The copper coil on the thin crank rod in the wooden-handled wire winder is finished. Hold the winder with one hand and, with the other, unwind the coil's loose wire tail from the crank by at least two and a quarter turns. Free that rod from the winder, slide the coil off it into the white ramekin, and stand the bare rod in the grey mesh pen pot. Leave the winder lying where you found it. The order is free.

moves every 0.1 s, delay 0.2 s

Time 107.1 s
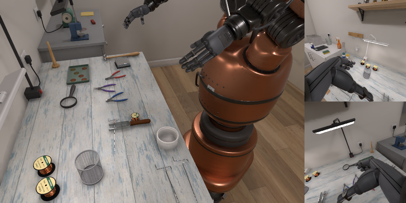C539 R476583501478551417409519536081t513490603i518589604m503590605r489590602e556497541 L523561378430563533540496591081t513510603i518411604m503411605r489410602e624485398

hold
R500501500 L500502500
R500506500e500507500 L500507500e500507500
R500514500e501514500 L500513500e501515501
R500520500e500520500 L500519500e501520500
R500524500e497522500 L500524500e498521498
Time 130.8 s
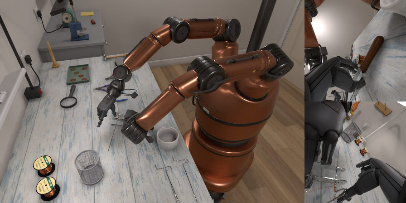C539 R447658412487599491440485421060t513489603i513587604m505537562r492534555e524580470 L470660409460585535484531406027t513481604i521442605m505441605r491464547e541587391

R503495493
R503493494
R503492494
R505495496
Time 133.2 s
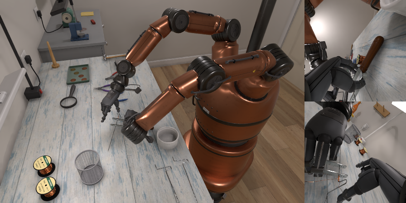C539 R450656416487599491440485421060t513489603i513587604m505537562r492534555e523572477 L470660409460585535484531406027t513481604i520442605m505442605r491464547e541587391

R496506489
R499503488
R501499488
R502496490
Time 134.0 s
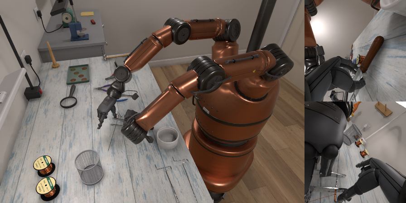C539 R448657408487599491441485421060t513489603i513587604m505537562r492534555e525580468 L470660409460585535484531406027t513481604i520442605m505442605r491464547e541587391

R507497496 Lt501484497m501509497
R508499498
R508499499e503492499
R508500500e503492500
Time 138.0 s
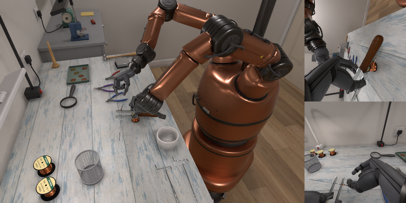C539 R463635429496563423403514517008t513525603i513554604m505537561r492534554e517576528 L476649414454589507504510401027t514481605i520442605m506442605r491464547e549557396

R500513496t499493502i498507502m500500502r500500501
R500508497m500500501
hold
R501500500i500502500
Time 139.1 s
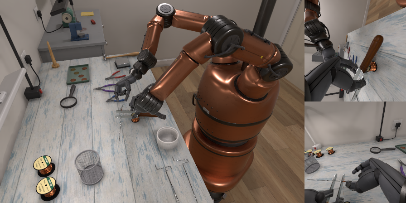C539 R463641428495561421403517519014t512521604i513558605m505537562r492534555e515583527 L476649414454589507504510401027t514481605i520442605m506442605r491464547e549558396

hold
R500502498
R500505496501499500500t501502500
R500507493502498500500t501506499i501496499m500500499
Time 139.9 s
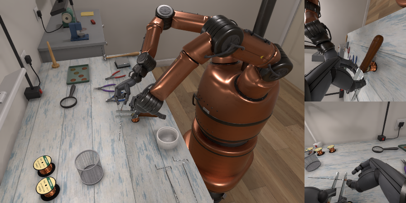C539 R463645424497563422403516517009t513524604i513555605m505537562r492534555e514584523 L476649414454589507504510401027t514481605i520442605m506442605r491464547e549558396

R501500499t500504499i500496499m500500499r500500499
Rt500501501i500499501m500500502r500500501
Lt500482495i499508498m498508497
Rt500501501
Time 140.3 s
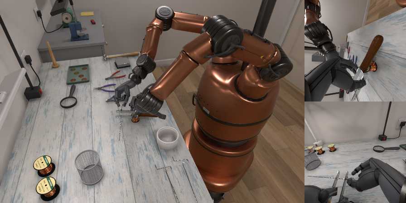C539 R463646424497564423403516517004t513528603i513552604m505536561r492534555e514585523 L476649414454589507504510401027t514481605i520442605m506442605r491464547e549558396

Rt500503500i500497500
Rt500504500i500496500
Rt500504500i500496500
Rt500504500i501496500
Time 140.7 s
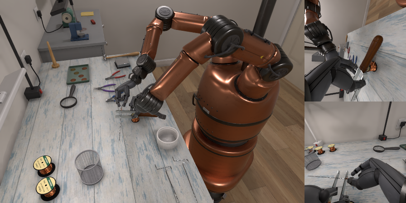C539 R463646424497563423403516517000t513531604i513549605m505536563r492534555e514585523 L476649414454589507504510401027t513481605i520442605m504442605r491464547e549558396

Rt500504500i501496500
Rt500504500i501496500
Rt500502500i500497500
Rt500504498i500496498m500500499
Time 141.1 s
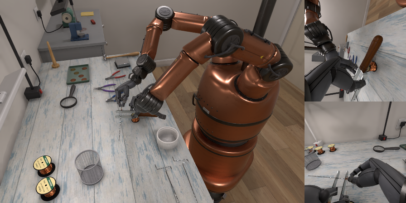C539 R463646424497564423403516517000t513534605i514546606m505537563r492534555e514585523 L476649414454589507504510401027t513481605i520442605m504442605r491464547e549558396

Rt501506497i501494497m500500497r500500498
hold
Rt501507498i501493498m500500497r500500497
Rm500500497
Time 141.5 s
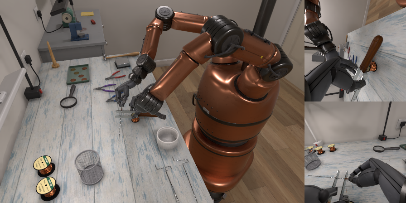C539 R463646424497564423403516517000t512536604i514544605m505537561r492534554e514585523 L476649414454589507504510401027t513481605i520442605m504442605r491464547e549558396

Rr500500498
Rm500500497r500500498
Rt502505498i501495498r500500498
R500499503t502504499m500500498r500501498 Lt499483495m501508497
R500499508
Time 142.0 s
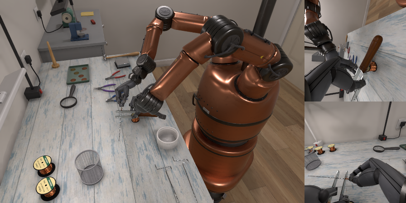C539 R463645424497564423403516517000t512536604i514544605m505537557r492534551e514585523 L476649414454589507504510401027t514481605i520442605m504442605r491464547e549558396

R499499515
R499498522
R499497529
R499497533e508496527
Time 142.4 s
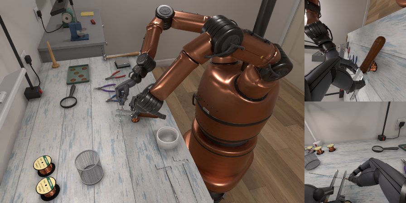C539 R463645427497563423403516517000t513535604i514544605m505537555r492535549e515584525 L476649414454589507504510401027t512481604i520442605m506442605r491464547e549558396

R499497535 Lt502483496
R498497536
R498497535
R499497535t501506498i501497499
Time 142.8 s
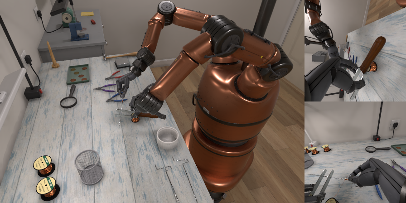C539 R462644443497563423403516517000t513535604i514544605m505537555r492535549e519580539 L476649414454589507504510401027t512481604i520442605m506442605r491464547e549557396

R499496535
R499497534
R499497530
R499498524e510495514
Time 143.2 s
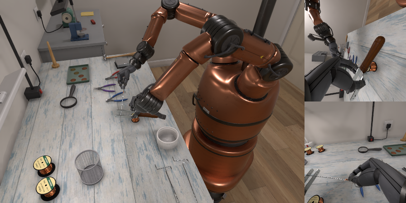C539 R462643456497563423403516517000t513536604i515544605m505537555r492535549e524577547 L476649414454589507504510401027t513481604i520442605m506442605r491464547e549558396

R499498517e507498510
R500499511
Lt502483495m499509497
R500499501
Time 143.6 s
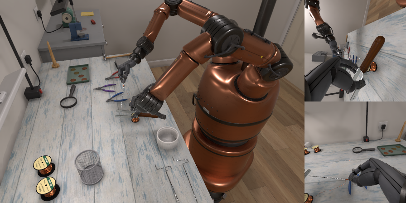C539 R461642467497563423403516517000t513536604i515544605m505537555r492535549e528574553 L476649414454589507504510401027t513481604i520442605m506442605r491464547e549557396

hold
hold
R502499505499499501500
R504498511499497502500
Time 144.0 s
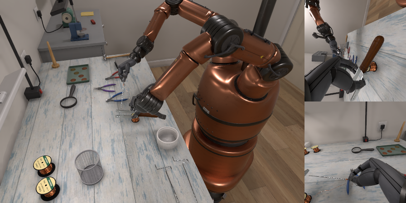C539 R461642468497563423403516517000t513536604i515544605m505537555r492535549e529574554 L476649414454589507504510401027t513481604i520442605m505442605r491464547e549557396

R507497518498495503500 L497500499499499499500
R509495521496494504500 L492502496499497498500
R514495516497491503500 L485505494498494496500
R519494508498488501500 L481509492498493494500
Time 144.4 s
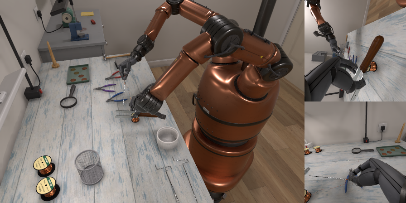C539 R463641472498562422402514513000t513536604i515544605m505537555r492535549e532575558 L475649414455589506504509401027t513481604i520442605m505442605r491464547e548558396

R517494501499489500500 L482516494498494495500
R513497499500493500500 L488522497498496497500
R507498499500496500500 L493522501499498499500
L498518502
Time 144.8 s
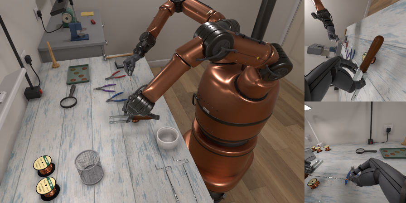C539 R470639476509560420401511497000t513536604i515544605m505537555r492535549e537572563 L468655411461592500514506401027t513481604i520442605m505442605r491464547e542567400

R500499500 L500513502
L500509502t501487497i500506499m500506498
L500504501500500500500t500496499i500502499m500502499
Lt500501500i500499500m500499500
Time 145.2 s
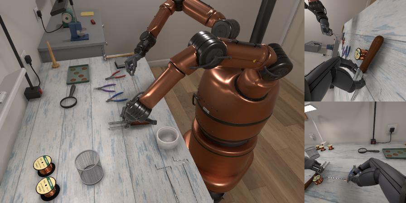C539 R471639476511559420401511495000t513536604i515544605m505537555r492535549e538572563 L467662411462592499515505401027t513481604i520442605m505442605r491464547e541571400

L501500500t500503500i500497500m500497500
Lt500505500i500495500m500495500
Lt500505500i500493500m500494500r500501504
Lt500503500i500495500r500502505
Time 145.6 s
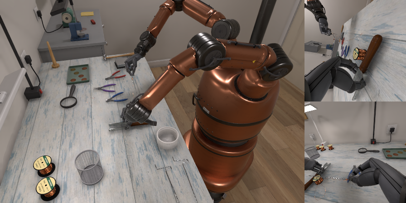C539 R471639476511559420401511495000t513536604i515544605m505537555r492535549e538572563 L467663411462593499515505401030t513483604i520441605m505440605r491464547e540572400

Lm500498500r500502506
L500499500m500499500r500501505
L500495500
L500489499t500501500i500499500m500498500r500500502
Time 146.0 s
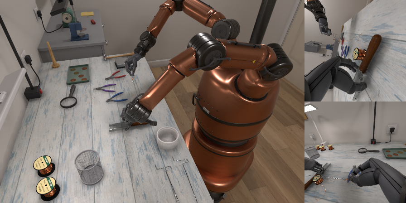C539 R471639476511559420401511495000t513536604i515544605m505537555r492535549e538572563 L467663411462593499515505401040t513487604i520434605m505435605r492466552e540572400

L501481498
L501475498t500502500i500498500
L500478498
L500485498t500501500
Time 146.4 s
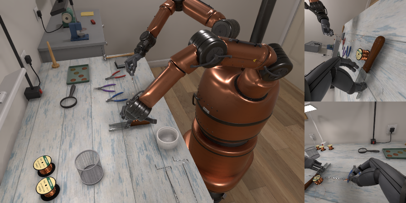C539 R471639476511559420401511495000t513536604i515544605m505537555r492535549e538572563 L467659411462592499515505401042t513488604i520434605m505433605r492466555e541568400

Rt502504498i500495498 L500493499
hold
hold
hold
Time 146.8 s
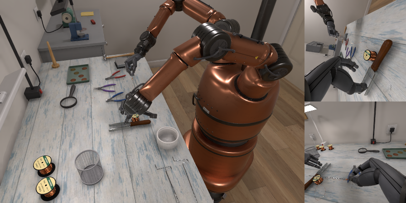C539 R471639476511559420401511495000t513536604i515544605m505537555r492535549e538572563 L467652410462592499515505401044t513489604i520432605m505433605r492466555e543564401

hold
Lt500502501i499497501m500504499
Lt500509501i497490501m499515491
Lt500516500i496484500m499526476
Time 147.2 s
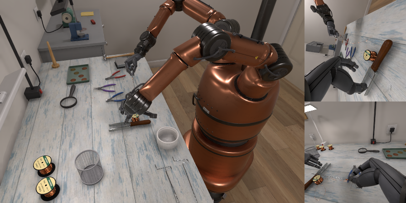C539 R471639476511559420401511495000t514536604i514544605m505537555r492535549e538572563 L467652410462592499515505401044t513489604i520432605m505433605r492466555e543564401

Lt500518498i495484498m500526464
Lt500514498i495488497m501514469
Lm501506481
Rt501504498 Lm500501493
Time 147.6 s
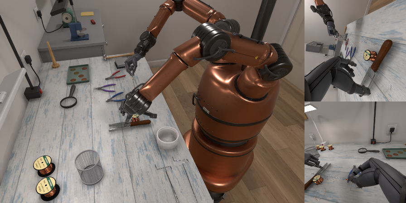C539 R471639476511559420401511495000t514536604i514544605m505537555r492535549e538572563 L467652410462592499515505401053t513503605i516417606m504458583r492466555e543564401

Ri500497499m500500501 Lm500501496
hold
Rt500505499
Rt500504499i500497499 L500497500t500493501i500507500
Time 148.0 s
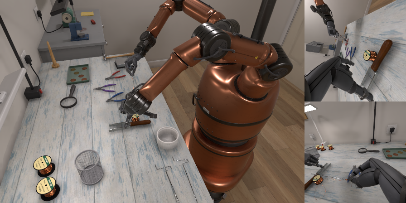C539 R471639476511559420401511495000t514535603i514544605m505537556r492535549e538572563 L467652410462592499515505401061t513511603i513411604m505463563r492466555e543564401

L500489500t500489498i500516493
L500478500t500488494i500517488
Rt501505499i501496499 L500464500t500487488i500513488
L501456501501498499500t500489488i501510493
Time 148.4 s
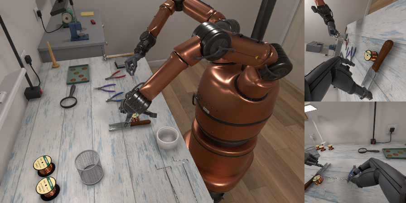C539 R471639476511559420401511495000t513536604i514544605m505537556r492535549e538572563 L467650410462592499515505401051t513505604i513419603m505463562r492466555e543563401

L503462505504492499500t500488492i501510498
L505473510507486498500t501489496i502512499
L507484514510481497500t501490499i501505500
L508491517513478498500t501490500i500505500
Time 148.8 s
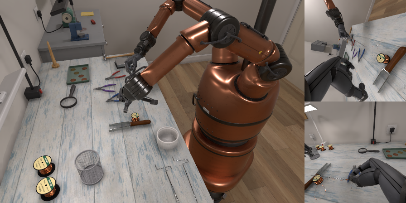C539 R471639476511559420401511495000t513536604i514544605m505537556r492535549e538572563 L468633412463593500523509403025t513488591i514438592m505463562r492466555e550550404

L509493518514477498500t500498500i500501500
R501500498 L509494517513477497500t500506500e517485492
R502500494500499500500 L509494518513477497500t500500499i500502500e516487492
R505499488500497501500 L509494518513476497500t500497500e514488495
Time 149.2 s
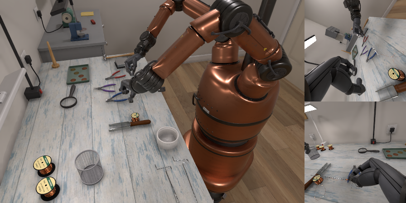C539 R471639476511559420401511495000t513536604i514544605m505537556r492535549e538572563 L471629418465594506550523416013t514479591i514443592m505463562r492466555e555545403

R508499481500494501500 L509494517513477497500t500496500e512488501
R510500474499492501500 L510496517513477497500t500496500e508489509
R512500468499491502500 L510499516513476497500t500500499i500502499e505489519
R513500467499491502500 L509501515513476497500t501496498i501506498m500500498r500500499e502490526
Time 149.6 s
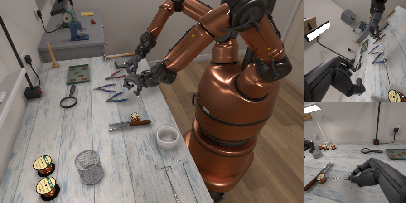C539 R474638470516559421401510488000t513536604i514544605m505537556r492535549e534573560 L475627427467593514578535448012t514479591i514445592m505463562r492466555e562538402

R512500469499491501500 L509502515513476497500t500499500i500501500m500500501r500500501e500491530
R510500473500492501500 L509502514513476497500t500497499i500503499m500500499r500500499
R508500481500495501500 L509502514513476497500t500500501i499497501m500500501r500500501
R506499488500497501500 L510503514513476497500
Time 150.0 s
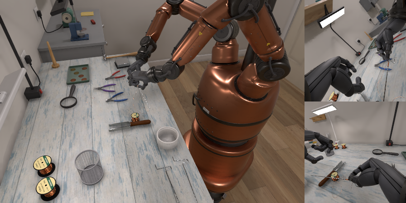C539 R479639457524559423403508476000t513536604i514544605m505537556r492535549e530575556 L479627434466592520591538481008t514476590i515448591m505464561r492466555e562535411

L510503515513476497500
L509506514512477498500
R500500500 L507513513510481498500
L504520511507487498500
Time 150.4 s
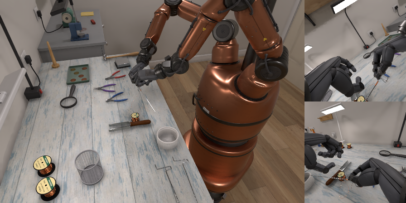C539 R481639452527559424405507471000t513536604i514544605m505537556r492535549e528575552 L483629440462589525592533521009t514476590i515445591m505464562r492466556e563533424

Rt500504499i500495498 L502522508503494499500
L500518505
L500509503
hold
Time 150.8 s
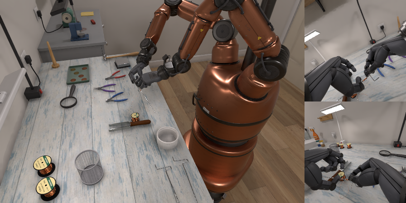C539 R481639452527559424405507471000t513536604i514544605m505537556r492535549e528575552 L485636445459587527586527542009t514476591i514445592m505464562r492466556e559536433

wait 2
L500500499
hold
L499503501501500500500
L498506502t500499500i500501500
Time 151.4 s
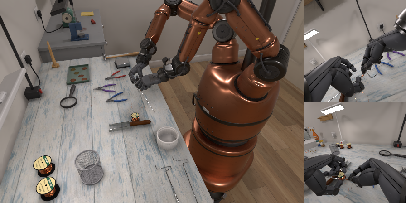C539 R481639452527559424405507471000t513536605i514544605m505537556r492535549e528575552 L485639446459587527586528542009t514476591i514445592m505464562r492466556e557538434

L496508502502501501500
L496509503
L497508502502501501500
L498506502
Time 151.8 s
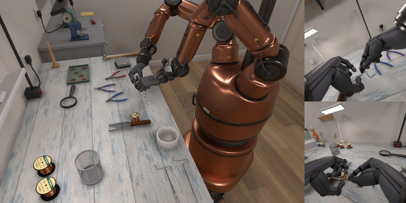C539 R481639452527559424405507471000t513536605i514544605m505537556r492535549e528575552 L484641446459586529586527542008t514475591i515446592m505464562r492466556e555540434

hold
hold
Lt500499500i500502500
Lt500496500i500505500
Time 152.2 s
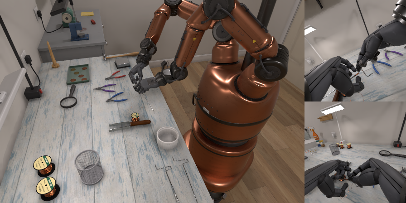C539 R481639452527559424405507471000t513536605i514544605m505537556r492535549e528575552 L483644447458586530587527542008t514475591i515446592m505464562r492466556e553543433

hold
Li500505500
Lt500498500i501505500
Li501505500
Lt500497500i501505500
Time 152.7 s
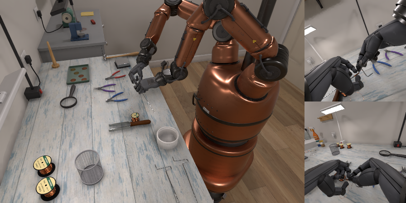C539 R481639452527559424405507471000t513536605i514544605m505537556r492535549e528575552 L483644447458586530587527542002t514471591i515451592m505464562r492466556e553543433

Lt500496500i500504500
Lt500496500
Rt502505498 Lt500496500i500501500
Lt500496500
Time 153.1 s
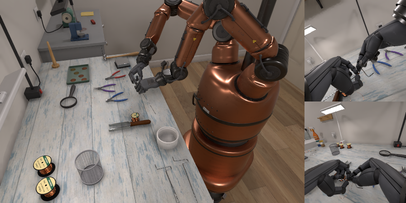C539 R481639452527559424405507471000t513535605i514544605m505537556r492535549e528575552 L483644447458586530587527542000t514469591i516456592m505464562r492466556e553543433

Lt501499499i501503498
Lt501497497i501506496m500500498r500500498
Lt501495496i502508495m500500497
L501500497r500500497
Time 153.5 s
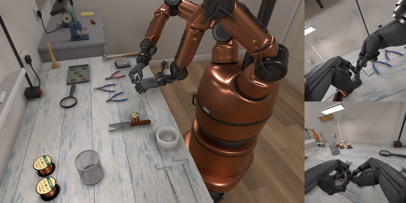C539 R481639452527559424405507471000t513536604i514544605m505537556r492535549e528575552 L483644447458586530587527542000t515467591i516456592m505464562r492466556e553543433

L503500494m500500497
L506501487m500500497r500500498
L509501480500501500500r500500498
Rt500505499 L512502474e501498482
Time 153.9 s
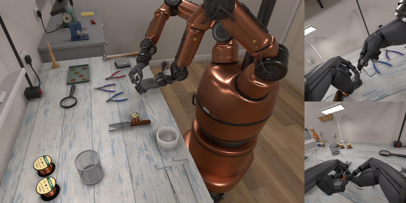C539 R481639452527559424405507471000t514536604i514544605m505537556r492535549e528575552 L484644446458586530587527542000t515467591i517457592m505464559r492466553e553543432

L514503470m500500497r500500498
L515503468
L516503466r500500498
L516503466
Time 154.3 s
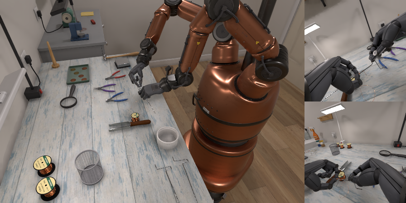C539 R481639451527559424405507471000t513535605i514544605m505537556r492535549e528575552 L489645434458586530587528541000t515467591i517457592m505463555r492466551e553542422

L516503467501500500500m500499499r500499498
L515502467
L515503466
L515503466e506502478
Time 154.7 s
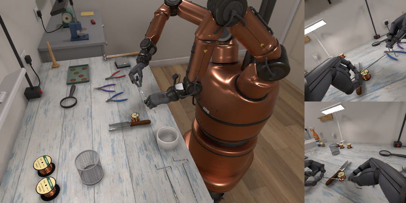C539 R481639451527559424405507471000t513536605i514544605m505537556r492535549e528575552 L496646419458586531587527542000t515467591i517457592m505463554r492466548e555542410

L515503467m500500499r500499499
L514502471498500498500
L512502475494500496500
L510502482490500493500
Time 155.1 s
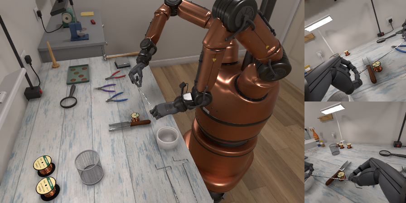C539 R481639452527559424404507471000t513536605i514544605m505537556r492535549e528575552 L501648406458586531587527542000t515467591i517457592m505462553r492465548e557543403

L508502486487500490500
L507502488486500489500
L507502488485500489500
L507502489487500490500
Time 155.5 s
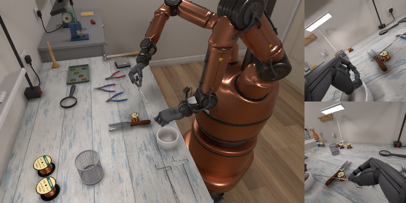C539 R481639452527559424404507471000t513536605i514544605m505537556r492535549e528575552 L506649397467593519589524538000t515467591i517457592m505463552r492464547e560540403

L506502491489500491500
L504501493491500493500
L502501495494500495500
L501500497497500498500
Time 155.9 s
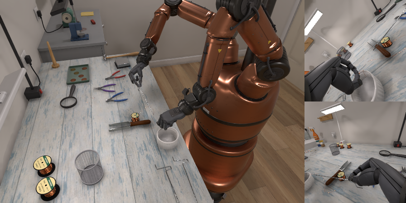C539 R481639452527559424405507471000t513536605i514544605m505537556r492535549e528575552 L509650392482598501592517534000t515467591i517457592m505463552r492464547e560537410

Rt500505498i501496499 L501500499
hold
hold
L501504501
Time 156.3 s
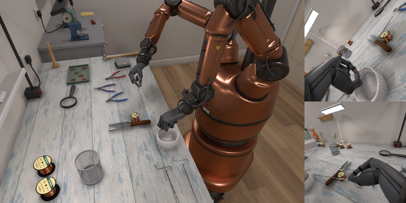C539 R481639451527559424405507471000t513536604i514544605m505537556r492535549e528575552 L510651390486599495593515533000t515467591i517457592m505463552r492464547e559537413

L503510502
L503516502
L503519502e483516504
L503519502
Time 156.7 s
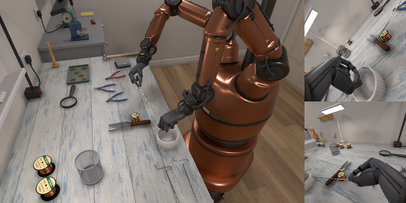C539 R481639452527559424404507471000t513536604i514544605m505537556r492535549e528575552 L511654391486599495593515533000t515467591i517457592m505463552r492464547e556540414

L501517501
L500513500
L501509500r500499500
L501505500t500496498i500503497m500500502r500500502
